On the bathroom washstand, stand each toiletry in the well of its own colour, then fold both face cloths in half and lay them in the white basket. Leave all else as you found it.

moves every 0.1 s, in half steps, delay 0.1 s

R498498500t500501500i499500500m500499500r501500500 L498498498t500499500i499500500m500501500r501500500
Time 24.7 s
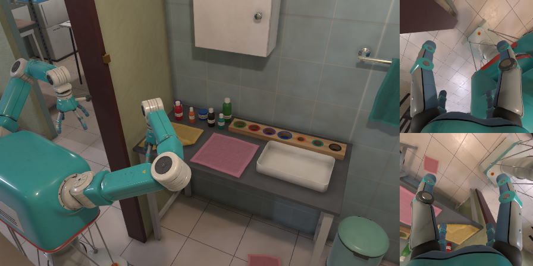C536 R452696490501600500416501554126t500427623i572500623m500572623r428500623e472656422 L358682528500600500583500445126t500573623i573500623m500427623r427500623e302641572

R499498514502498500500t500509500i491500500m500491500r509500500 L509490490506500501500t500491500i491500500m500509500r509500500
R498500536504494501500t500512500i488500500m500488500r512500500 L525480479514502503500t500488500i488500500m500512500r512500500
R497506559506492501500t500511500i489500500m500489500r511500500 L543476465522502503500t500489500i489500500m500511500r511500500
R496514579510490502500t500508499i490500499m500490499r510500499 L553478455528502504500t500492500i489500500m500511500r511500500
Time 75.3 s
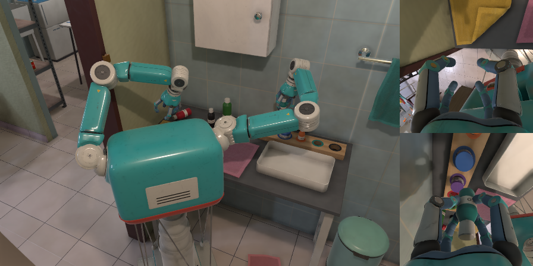C536 R594699577475597501424481438029t500477623i524500622m500520622r481500622e597669508 L455684548463589525592531525055t500534623i535500623m500465623r465500623e402629529

R599500463498492498500i474498487m502477488r522498488e490470498
R596512465498490498500i474498487m502477488r522498488e494480507
R590532465500490498500i474498487m502477488r522498488
R584552466500490498500i474498487m502477488r522498488
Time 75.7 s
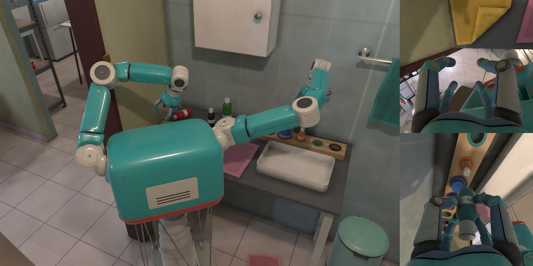C536 R615700570476597499428481433029t500477623i524500622m500520622r481500622e595663508 L455684548463589525592531525055t500534623i535500623m500465623r465500623e403629529

R573568467498490498500i474498486m502477488r522498488
R562578471498490498500i474498486m503477488r522498488
R553580475498490498500i474498486m503477488r522498488
R544574479500492498500i474498486m503477488r522498488
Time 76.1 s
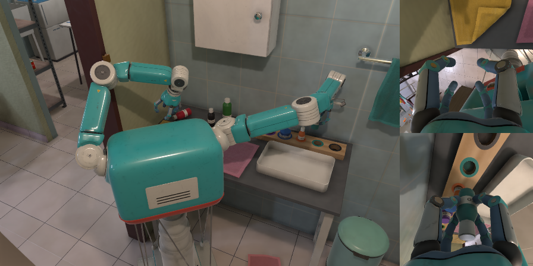C536 R631714563476597497433481428029t500477623i524500622m500520622r481500622e596664511 L455684548463589525592531525055t500534623i535500623m500465623r465500623e402629529

R525560487500494498500i474498486m503477488r522498488
R510544494i474498486m503477488r522498488e505514505
R500524498i474498486m503477488r522498488
Ri474498486m503477488r522498488
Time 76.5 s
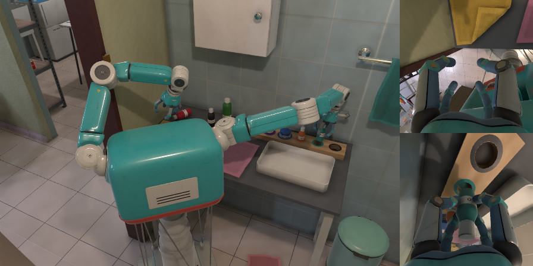C536 R637728560477597496436481425029t500477623i524500622m500520622r481500622e597667514 L455684548463589525592531525055t500534623i535500623m500465623r465500623e402629529

Ri474498486m503477488r521498488
Ri474498486m503477488r521497488
Ri474498486m503477488r521497488
Rt500519491i474497486m503477488r521497489
Ri474497486m503478488r521497489
R500498500i474497486m503478488r521497489
Ri474497486m503478489r521497489
Ri474497486m504478489r521497489
Ri473497485m504478488r521497489
Rt501519490i473497485m504478488r521497489
R498502500i473497485m504478488r521497489
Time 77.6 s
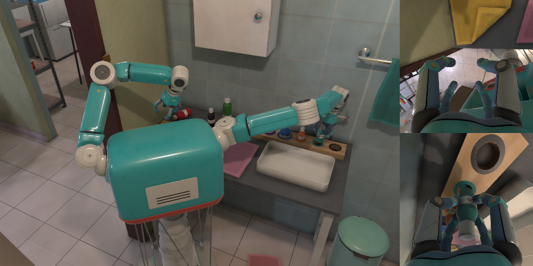C536 R637729561477597496436482426029t500478623i524500622m500520622r481500622e597667513 L455684548463589525592531525055t500534623i535500623m500465623r465500623e403629529

R492510500500500498500i473497485m504478488r521497489
R491514502i473497485m504478488r521497489
R496514501i473497485m504478488r520497489
R498518500t501518491i473497485m504478489r520497489
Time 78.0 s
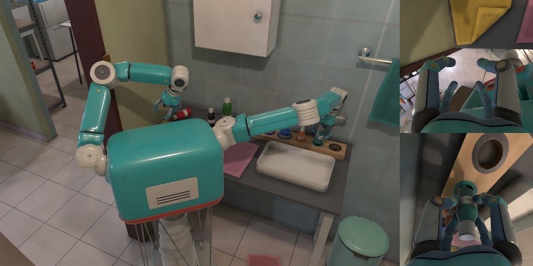C536 R636731561478597496436482426029t500478623i524500622m500520622r481500622e597667513 L455684548463589525592531525055t500534623i535500623m500465623r465500623e403629529

R500520498i473497485m504478489r520497489
R500522498500500498500i473497485m504478489r520497490
R500524498i473497485m504478489r520497490
R498518498t501518491i473497486m504478489r520497490
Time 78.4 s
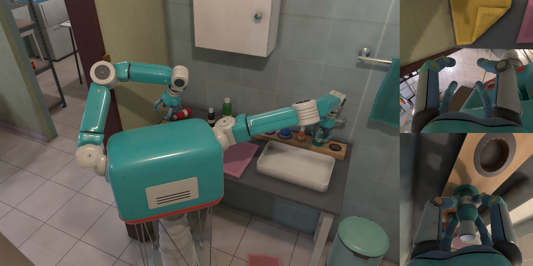C536 R636736561479598496435483426029t500478623i524500622m500520622r481500622e597668513 L455684548463589525592531525055t500534623i535500623m500465623r465500623e403629529

Rt501518491i473497485m504478489r520497490
Rt501518491i473497485m504478489r520497490
R500498498t501518491i473497485m504478489r520497490
Rt501518491i473497485m504478489r520497490
Rt501518491i473497485m504478489r520497490
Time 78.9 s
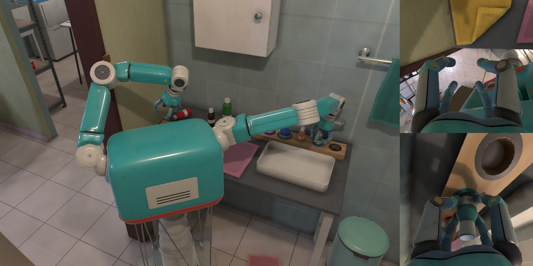C536 R635739561479598496435483426029t500478623i524500622m500520623r481500622e597668513 L455684548463589525592531525055t500534623i535500623m500465623r465500623e403629529

Rt500510496i485498494m502488496r511498496
Rt500499500i499500500m500499500r501500500
Rt500498500i501500500m500501500r499500500
Rt500498500i502500500m500502500r498500500
Rt500497499i503500499m500503499r497500499
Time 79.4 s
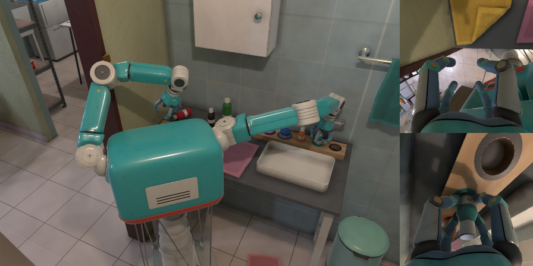C536 R635739561479598496435483426033t500476623i525500623m500522623r479500623e597668513 L455684548463589525592531525055t500534623i535500623m500465623r465500623e403629529

Rt500493500i507500500m500509500r490500500
Rt500493500i507500500m500509500
Rt500496500i504500500
Rt500499500i501500500
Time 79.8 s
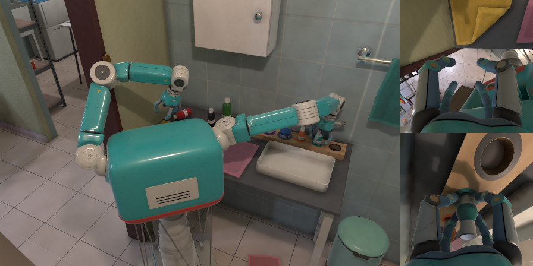C536 R635739561479598496435483426045t500470623i531500623m500528623r472500623e597668513 L455684548463589525592531525055t500534623i535500623m500465623r465500623e403629529

hold
Rr499500500
R500496500
hold
hold
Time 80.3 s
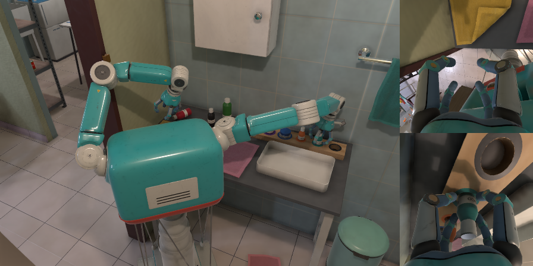C536 R635739561479598496435483426050t500469623i532500623m500532623r468500623e597668514 L455684548463589525592531525055t500534623i535500623m500465623r465500623e403629529

R500484498
R500458500
R493432503
R484414509500502500500e498490483
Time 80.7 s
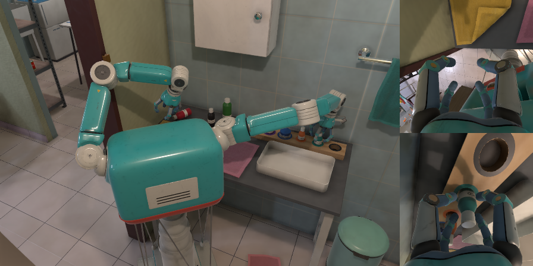C536 R635733561479598496435483425050t500469623i532500623m500532623r468500623e597667513 L455684548463589525592531525055t500534623i535500623m500465623r465500623e403629529

R465418521500506500500t500498500i502500500m500502500r498500500
R438440539500508498500
R418464553501510496500m500501500
R411476558501512496500
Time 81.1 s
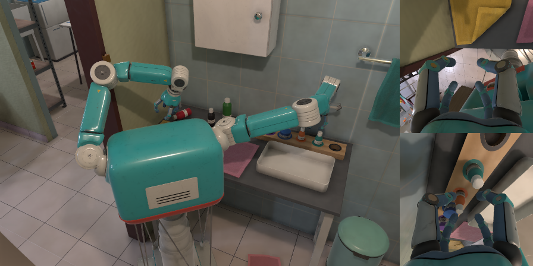C536 R626718567481598497432484428053t500467623i533500623m500533623r467500623e596665509 L455684548463589525592531525055t500534623i535500623m500465623r465500623e403629529

R407484557503512497500
R406488554503512497500e500500508
R403490550500512498500e501502515
R401492545500510498500e501500521
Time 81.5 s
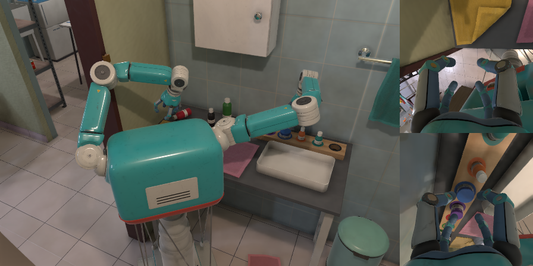C536 R603715580484599499425488435053t500467623i534500623m500533623r466500623e596663510 L455684548462589525592531525055t500534623i535500623m500465623r465500623e403629529

R400494543501510496500e501498525
R399496538501512496500e499498531
R397498538500512498500e499502539
R396498534500510498500
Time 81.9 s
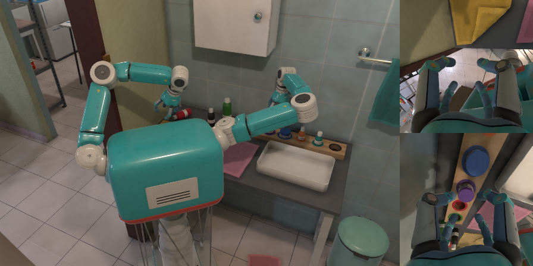C536 R584714588487599500420490441053t500467623i534500623m500533623r466500623e596663515 L455684548463589525592531525055t500534623i535500623m500465623r465500623e403629529

R396498532501510496500
R396500532499510496500
R396502532498512498500
R396502532498512498500
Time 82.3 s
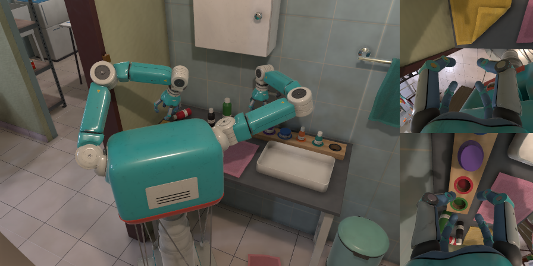C536 R562714595491600501416493447053t500467623i534500623m500533623r466500623e594663526 L455684548463589525592531525055t500534623i535500623m500465623r465500623e403629529

R396500532500510498500
R396500532501510496500
R398500534499512496500
R397500536499512496500
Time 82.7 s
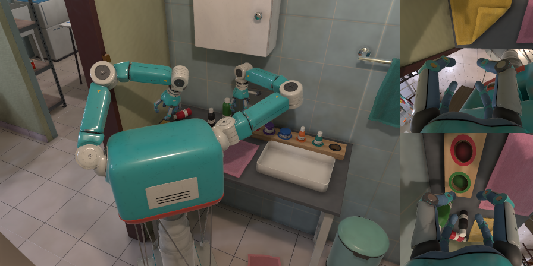C536 R540715602494600501412495454053t500467623i534500623m500533623r466500623e590664543 L455684548463589525592531525055t500534623i535500623m500465623r465500623e403629529

R397502536499512496500e443502589
R399502538499512496500
R403502539499512496500
R405504538499512496500
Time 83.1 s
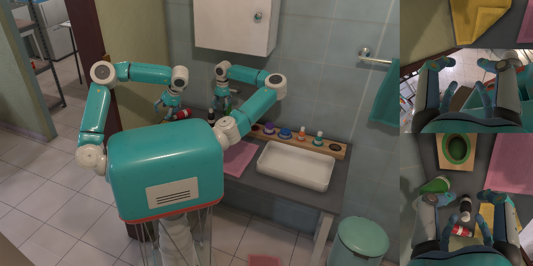C536 R518716611498600500408498462053t500467623i534500623m500533623r466500623e577665563 L455684548463589525592531525055t500534623i535500623m500465623r465500623e403629529

R423510530500510498500
R451518517500506498500
R478518507500504500500
R491508502500502500500
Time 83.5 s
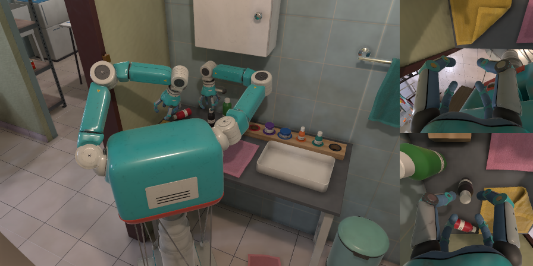C536 R504719617500600500405500468053t500467623i534500623m500533623r466500623e564667576 L455684548463589525592531525055t500534623i535500623m500465623r465500623e403629529

hold
hold
hold
hold
R511514496
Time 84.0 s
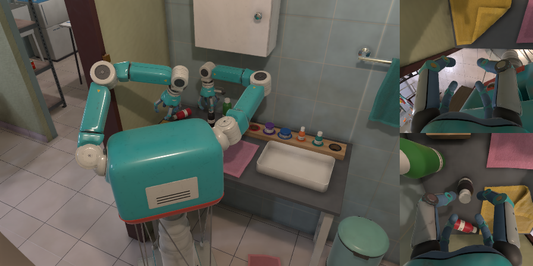C536 R503720617500600500405500468053t500467623i534500623m500533623r466500623e563668577 L455684548463589525592531525055t500534623i535500623m500465623r465500623e403629529

R520534494
R515548495
R505554497t500503500i496500500m500496500r504500500
R500550498t500504500m500495500r505500500
